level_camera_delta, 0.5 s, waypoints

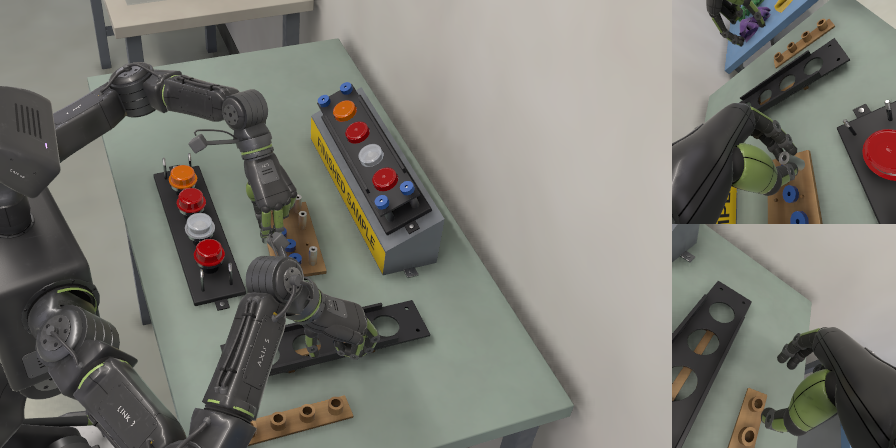R 56 1125 872, -1 100 -1, 98 1 19, 57, tips 15 10 124, 24 83 125, 6 83 125, -10 40 66, -21 39 60. L -77 1154 1173, 1 100 0, -49 1 87, 6, tips 15 -36 124, 24 -57 125, 6 -58 125, -10 -43 56, -22 -42 51. Base. Camera 1261, 3 70 72, 100 -5 0

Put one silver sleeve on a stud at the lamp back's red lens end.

R500500500500500500501t500500500m500500500r500500500l501500500 L462491473500568500494t500486495i499506497m500507496r500500500l500500500 B500500500
